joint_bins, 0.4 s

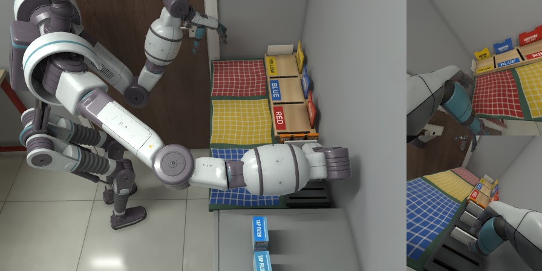R joints 84 64 -44 50 107 -88 -85, 712 -704 88, 0 0 -100, 43 90 0, 18, tips 21 39 153, 30 76 155, 6 77 154. L joints 55 -23 -16 122 -28 -115 1, 654 -28 202, 0 0 -100, -100 0 0, 119, tips 21 14 152, 30 -130 154, 6 -130 154. Torso joints 422. Base. Camera 192 -1179 1125, 20 59 -78, 91 -41 -8

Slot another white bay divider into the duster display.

125 127 129 127 128 130 126 40 128 126 128 128 130 128 128 128 128 128 128 128 128 128 128 128 255 128 128 128 128 128 128 128 128 128 128 128 128 128
